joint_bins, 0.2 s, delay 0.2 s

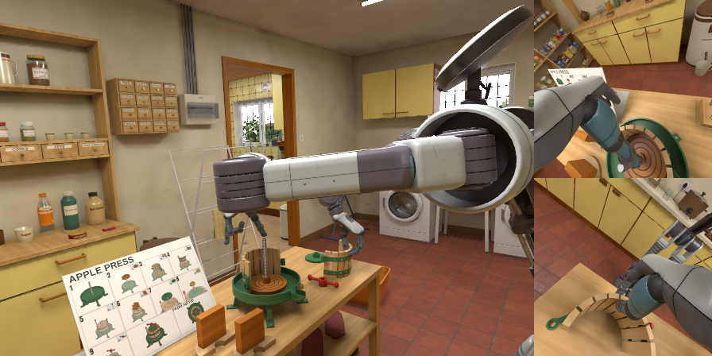R joints 112 33 -118 96 -69 84 43, 602 -155 109, 12 2 -99, -97 -21 -12, 4, tips 21 44 153, 34 68 155, 9 69 154. L joints 105 55 -90 105 58 -88 102, 744 299 254, -5 -17 -98, -65 -74 16, 84, tips 21 14 152, 21 -126 154, 8 -54 93. Torso joints 502. Camera -216 1003 628, 75 -65 -14, -66 -75 -5

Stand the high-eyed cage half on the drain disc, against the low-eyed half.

133 129 131 133 131 132 132 0 128 128 128 128 128 128 128 128 128 132 129 132 130 132 122 125 179 128 128 128 128 128 128 128 128 128 128
